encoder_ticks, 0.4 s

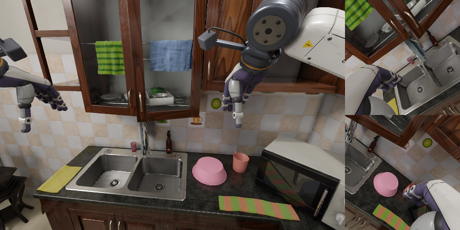R joints 123 32 -80 92 -93 98 -120, 540 -109 1493, 0 0 -100, 100 0 0, 96, tips 15 -12 123, 21 106 124, 4 106 125, -13 107 122, -28 104 102. L joints -8 115 41 102 103 -74 29, 492 378 1488, 11 0 -99, -99 0 -11, 96, tips 15 12 123, 21 -106 124, 4 -106 125, -13 -107 122, -28 -104 102. Torso joints 884. Base. Head 6 21. Camera 143 8 1636, 93 9 -35, 10 -100 0
3446,2411,1134,3098,988,3158,682,96,15,-12,123,21,106,124,4,106,125,-13,107,122,-28,104,102,1957,3361,2514,3214,3216,1203,2381,96,15,12,123,21,-106,124,4,-106,125,-13,-107,122,-28,-104,102,884,0,0,2048,2112,2283

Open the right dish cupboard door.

3446,2410,1133,3097,987,3158,681,96,15,-12,123,21,106,124,4,106,125,-13,107,122,-28,104,102,2042,3030,2434,3431,2912,1231,2399,96,15,12,123,21,-106,124,4,-106,125,-13,-107,122,-28,-104,102,884,0,0,2048,2110,2281
